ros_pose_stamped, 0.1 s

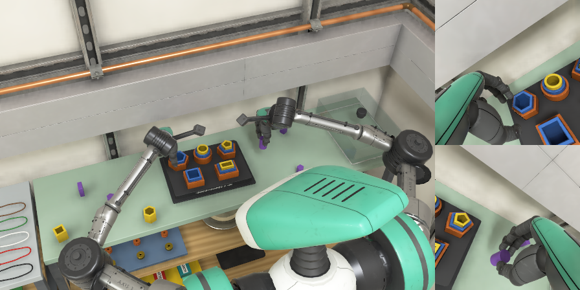R 592 -138 935, 0 -1 -100, 98 -19 0, 14, tips 15 30 124, 24 60 125, 5 59 125, -10 42 56, -22 42 51. L 639 125 916, 4 -16 -99, -100 7 -5, 44, tips 15 -17 124, 24 -76 125, 6 -76 126, -10 -40 64, -22 -39 57. Base. Camera -303 346 1975, 64 -24 -73, -36 -93 0
right_pose: {position: {x: 0.5916, y: -0.1376, z: 0.9352}, orientation: {x: 0.773, y: 0.635, z: -0.001, w: 0.004}}
right_gripper: {position: 0.0145}
right_thumb: {thumb_x: 0.0151, thumb_y: 0.0302, thumb_z: 0.1240}
right_index: {index_x: 0.0238, index_y: 0.0603, index_z: 0.1254}
right_middle: {middle_x: 0.0055, middle_y: 0.0591, middle_z: 0.1252}
right_ring: {ring_x: -0.0102, ring_y: 0.0423, ring_z: 0.0558}
right_little: {little_x: -0.0219, little_y: 0.0420, little_z: 0.0506}
left_pose: {position: {x: 0.6386, y: 0.1254, z: 0.9165}, orientation: {x: 0.677, y: -0.731, z: 0.073, w: 0.038}}
left_gripper: {position: 0.0440}
left_thumb: {thumb_x: 0.0150, thumb_y: -0.0171, thumb_z: 0.1244}
left_index: {index_x: 0.0236, index_y: -0.0759, index_z: 0.1254}
left_middle: {middle_x: 0.0063, middle_y: -0.0764, middle_z: 0.1257}
left_ring: {ring_x: -0.0097, ring_y: -0.0403, ring_z: 0.0642}
left_little: {little_x: -0.0216, little_y: -0.0394, little_z: 0.0570}
base: {forward: 0.0000, left: 0.0000, turn_left: 0.000}

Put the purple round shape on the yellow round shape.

right_pose: {position: {x: 0.6139, y: -0.0874, z: 0.9348}, orientation: {x: 0.789, y: 0.614, z: 0.000, w: 0.007}}
right_gripper: {position: 0.0006}
right_thumb: {thumb_x: 0.0170, thumb_y: 0.0489, thumb_z: 0.1181}
right_index: {index_x: 0.0215, index_y: 0.0503, index_z: 0.1220}
right_middle: {middle_x: 0.0054, middle_y: 0.0511, middle_z: 0.1213}
right_ring: {ring_x: -0.0101, ring_y: 0.0422, ring_z: 0.0559}
right_little: {little_x: -0.0213, little_y: 0.0412, little_z: 0.0509}
left_pose: {position: {x: 0.6237, y: 0.1801, z: 0.9158}, orientation: {x: 0.696, y: -0.715, z: 0.060, w: 0.034}}
left_thumb: {thumb_x: 0.0152, thumb_y: -0.0173, thumb_z: 0.1245}
left_index: {index_x: 0.0236, index_y: -0.0760, index_z: 0.1254}
left_middle: {middle_x: 0.0058, middle_y: -0.0767, middle_z: 0.1256}
left_ring: {ring_x: -0.0097, ring_y: -0.0402, ring_z: 0.0658}
left_little: {little_x: -0.0215, little_y: -0.0395, little_z: 0.0586}
base: {forward: -0.0001, left: 0.0000, turn_left: 0.000}
